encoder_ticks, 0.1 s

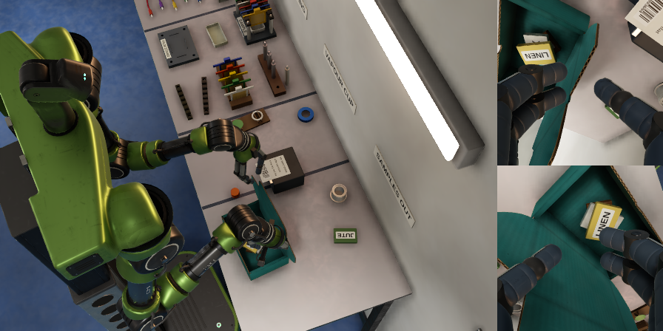R joints -10 -22 131 -21 -81 -130, 368 -188 1057, 2 18 -98, -77 63 10, 31, tips 0 -24 145, 12 24 146, -12 24 146. L joints -26 -6 120 -13 -78 -132, 438 30 1071, -1 -31 -95, 96 28 -10, 22, tips 0 21 145, 12 -19 146, -12 -19 147. Torso joints 825. Base. Camera 113 -737 2707, 18 43 -88, 88 -46 -5
1940,1802,3541,1814,1129,569,31,0,-24,145,12,24,146,-12,24,146,1755,1975,3409,1905,1162,542,22,0,21,145,12,-19,146,-12,-19,147,825,0,0,2048

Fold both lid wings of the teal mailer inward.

2140,1867,3522,2054,1174,277,23,0,-20,145,12,19,146,-12,20,147,1754,1976,3409,1904,1162,542,22,0,21,145,12,-19,147,-12,-19,147,825,0,0,2048
